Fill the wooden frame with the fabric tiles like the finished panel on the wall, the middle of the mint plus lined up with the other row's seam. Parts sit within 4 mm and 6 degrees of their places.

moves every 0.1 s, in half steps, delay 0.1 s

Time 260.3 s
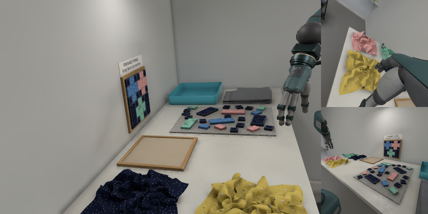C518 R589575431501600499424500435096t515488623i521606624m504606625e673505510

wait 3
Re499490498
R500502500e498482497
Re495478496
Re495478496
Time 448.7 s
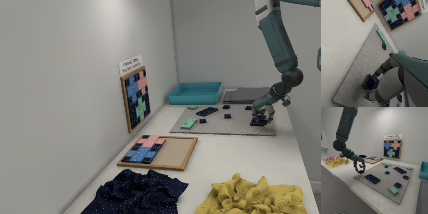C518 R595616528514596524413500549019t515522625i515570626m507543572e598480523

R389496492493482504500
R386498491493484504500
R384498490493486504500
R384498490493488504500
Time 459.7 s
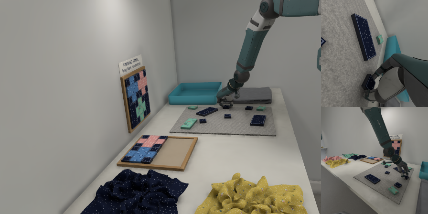C518 R579625612524589538416500554018t515522625i515568626m507543574e612501539

R500498500i501497499m500500498
R500490500
R497478497
R492464488
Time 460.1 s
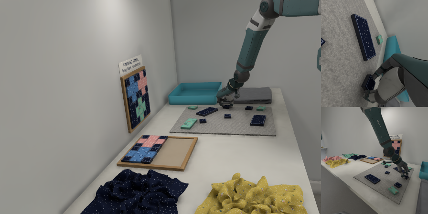C518 R579624612524589538416500554019t515521624i515568625m507543572e612499539

R482458473496498501500
R465466451494496502500
R449478430491496505500
R440490417490496506500
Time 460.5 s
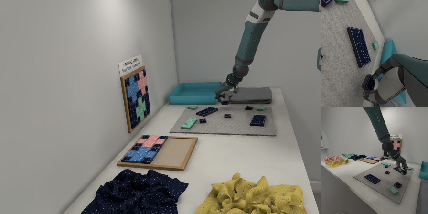C518 R573616605522591536415500553019t515521624i515568625m507543572e609490535

R436496412490494506500
R435498411488494505500
R435498411488494505500
R433498409488494505500
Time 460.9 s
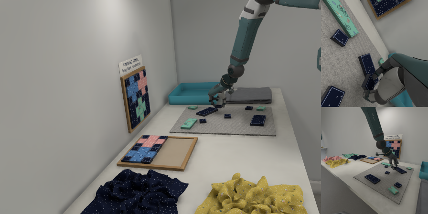C518 R560615587517594529413500549019t515521624i515568625m507543572e601485528

R433500409490494506500
R435500411490494506500
R435498411488494505500
R433498409487496506500
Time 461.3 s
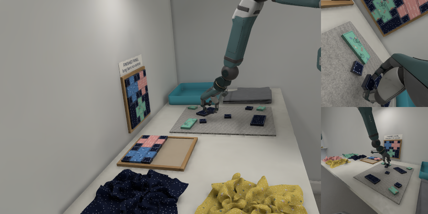C518 R547615568512597523411500545019t515521624i515568625m507543572e593483520

R432498408487496506500
R432500408488494505500
R433498409488494505500
R435498408488496505500
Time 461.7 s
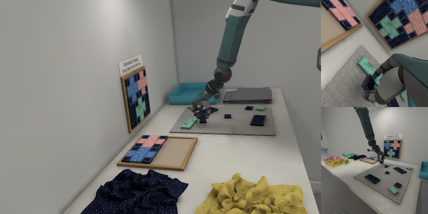C518 R534615550507599515409500542019t515521624i515568625m507543572e585482510

R433498409488496505500
R432500408490496506500
R435500408488496505500
R435498408488496505500
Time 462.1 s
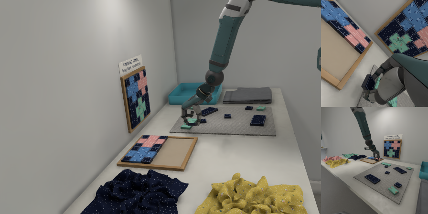C518 R520615531503600507408500539019t515521624i515568625m507543572e579483500

R433498409488496505500
R435500408488496505500
R435498408488498505500
R436500410488498505500
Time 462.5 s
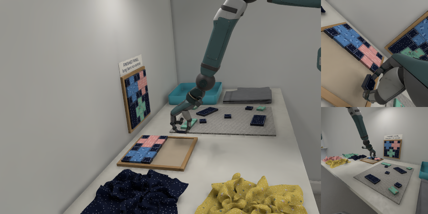C518 R507615513500600499407501537019t515521624i515568625m507543572e573485490

R438504411488498505500
R444512421490498504500
R454522436491500505500
R473534460
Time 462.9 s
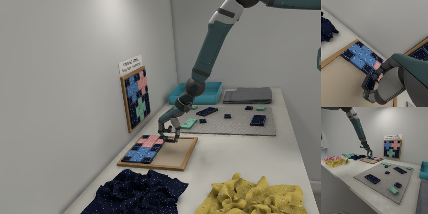C518 R494616496498600491406501535019t515521624i515568625m507543572e569490482

R488538481
R495532488498500501500
R495524488
R496516490
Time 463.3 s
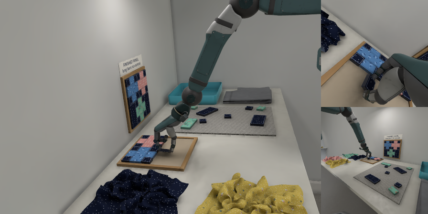C518 R492623491496599489407500536019t515521624i515568625m507543572e567497480

R498510494
R500506497500500500500
hold
hold
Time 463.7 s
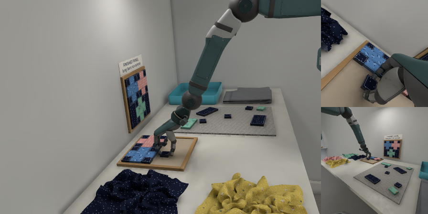C518 R491625490496599489406500535019t515521624i515568625m507543572e567498480

R500498500
R498496501
hold
R498500501t501502500i500498500
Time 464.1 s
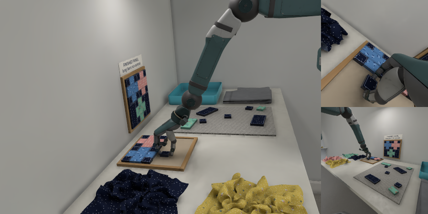C518 R491625490496599489406500535019t515521624i515568625m507543572e567498480

Rt500501500i500499500
Rt500499500i500501500
Rt500497500i500503500
Rt500495500i500505500
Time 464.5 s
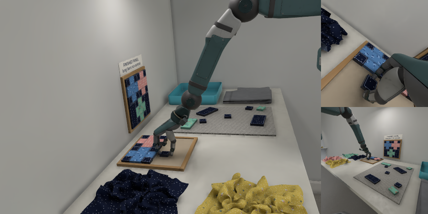C518 R491625490496599489406500535020t515520624i515569626m507543572e567498480

Rt500496500i500505500
Rt500499500i500504500m500500501
Rt500501500
Rm500500502
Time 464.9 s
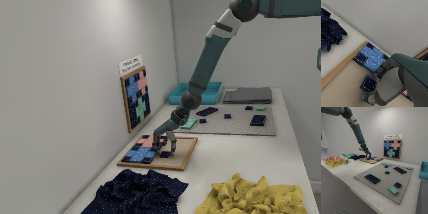C518 R491625490496599489406500535027t515517624i515574626m507543573e567498480

Ri500501500
R500500500501498502500
R503498500502498506500
R504494499503500516500
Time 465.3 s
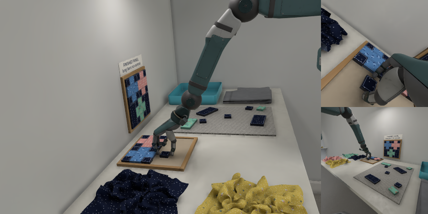C518 R491625490495599489406499535026t515518624i515575626m507543574e567498480

R507492499504500523500
R507492499507500529500
R506492498507500529500
R506494498507500526500
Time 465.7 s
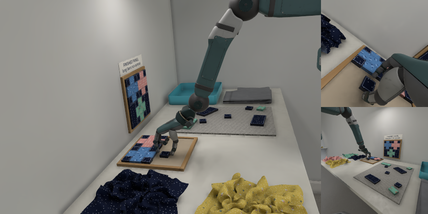C518 R491623490478597493408482534026t515518624i515575626m507543574e567498480

R497496500503500516500
R490500504
R486500505
R486500505
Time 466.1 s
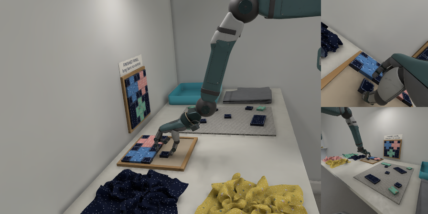C518 R490622490469595495410473534026t515518624i515575626m507543574e567500480

R487500503
R488500505
R490500504
R493500504
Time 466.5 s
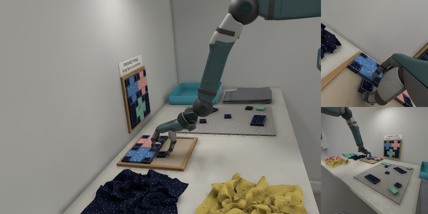C518 R487622491469595495410473534026t515518624i515575626m507543574e567501480

R494500502
hold
hold
hold
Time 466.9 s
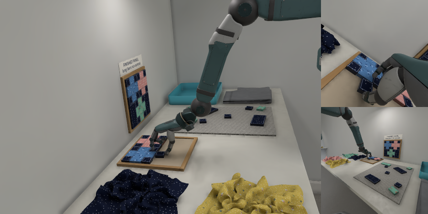C518 R486622492470595495410473534026t515518624i515575626m507543574e567501480

R504490499
R508480501
R512474514500504500500
R515476532497508500500t500494500i500506500
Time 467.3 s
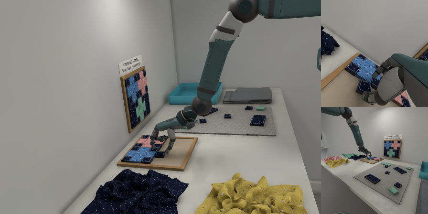C518 R488619493469595495410473535026t515518624i515575626m507543574e568498481

R523482560493516498500
R533490583490522498500
R540496600489528499500
R543498606489528499500
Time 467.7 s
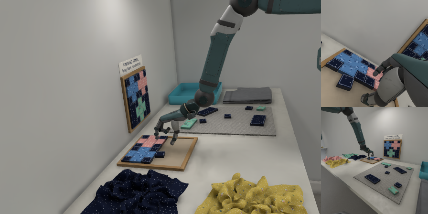C518 R494617508469595494416476549035t515512624i515581626m507543574e570494489

R544500610489530499500
R544500610489530502500
R544500610489530502500
R546500609489530502500
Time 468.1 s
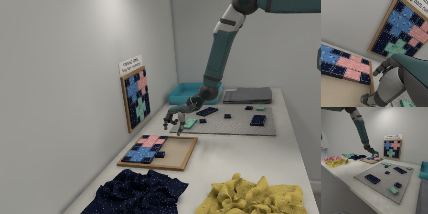C518 R503616530467594492429480568035t515512624i515581626m507543574e575493500

R547500611489530502500
R547500611490530504500
R545500612490530504500
R547500611490530506500
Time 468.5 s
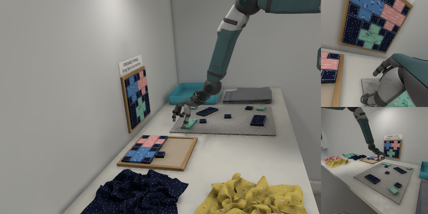C518 R512617552463593492446485583035t515512624i515581626m507543574e582494511

R547500611490530506500
R547502611490530506500
R548502609490530506500
R548500609491530508500
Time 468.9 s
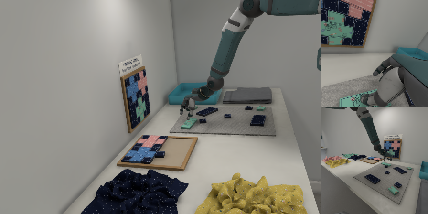C518 R520617574457590494466490594035t515512624i515581626m507543574e588498521

R548500609492528507500
R548500609494528508500
R547502608492528509500
R547502608492528509500
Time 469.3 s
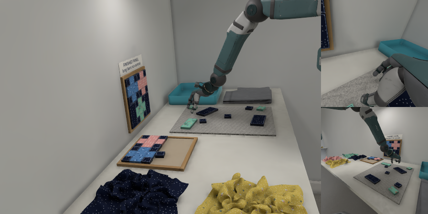C518 R529617596451587498486495599035t515512624i515581626m507543574e596504529

R546504604494526508500
R543506598495524510500
R537508585497520508500
R531508569498516507500
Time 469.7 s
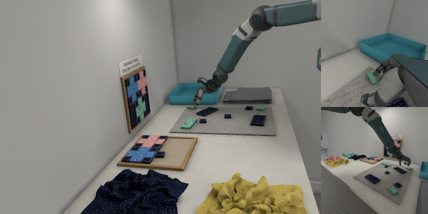C518 R537618616446584502503499600035t515512624i515581626m507543574e603514534

R524506548498510504500
R518504532500508503500
hold
R504502505
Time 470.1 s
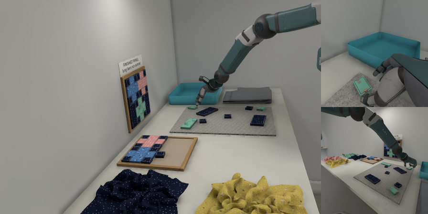C518 R540619624444583505509500600035t515512624i515581626m507543574e605520535

hold
hold
R489502502500498500500
R474506504
R467518505500496500500
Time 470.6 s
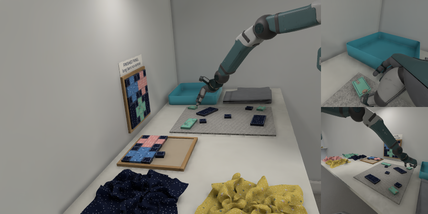C518 R539619624444583505508500600035t515512624i515581626m507543574e605523535

R469526504
R482526500
R494520500501500502500
R500510500
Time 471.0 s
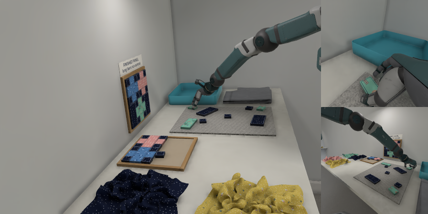C518 R534624625444583503507500600035t515512624i515581626m507543574e605535532

hold
hold
R500500500t500507500i500494500
Rt500513500i500488500
Rt500513500i500488500
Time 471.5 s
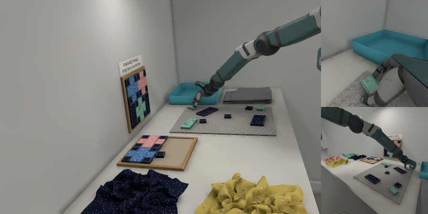C518 R534625625443582504507500600030t515515624i515578626m507543574e605536531

Rt500503500i500497500
Rt500503499i500497499m500500499
Rt500500499i500499499
Rt500497500i500502500
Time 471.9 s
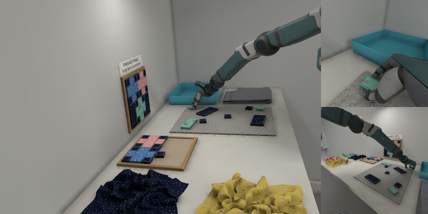C518 R534625625443582504507500600019t515523624i515571625m507543574e605536531

Rt500495500i500505500m499500501
Rt500495500i500505500
Rt500497500
hold
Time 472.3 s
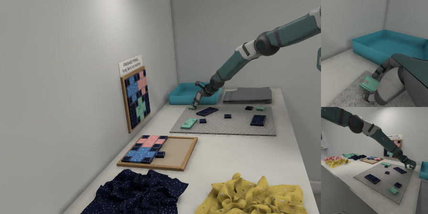C518 R534625625443582504507500600026t515518624i515576625m506543574e605536531

hold
hold
R500500500500502503500
R502500499500504506500
R503502500501506507500
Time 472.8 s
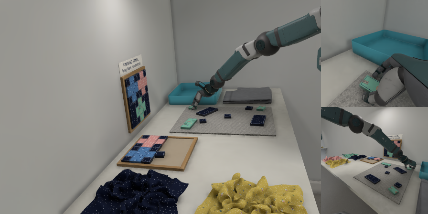C518 R534625625442581505508500600027t515517624i515576625m506543575e605535532

R503502500501506510500
R502502499501506507500
R502500499500504506500
hold
